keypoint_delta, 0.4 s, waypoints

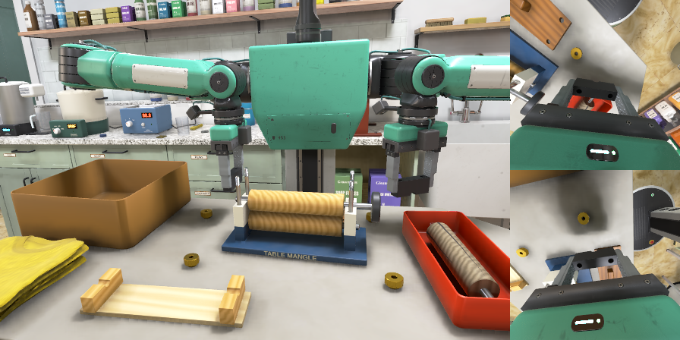R -62 234 745, 0 100 0, 28 0 96, 74. L 300 240 660, -1 100 1, 96 1 28, 74. Base. Camera 334, -1 29 96, 100 5 0

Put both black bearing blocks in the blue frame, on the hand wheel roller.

R514426439506498507500500485 L436435463465502528527500467 B500500500
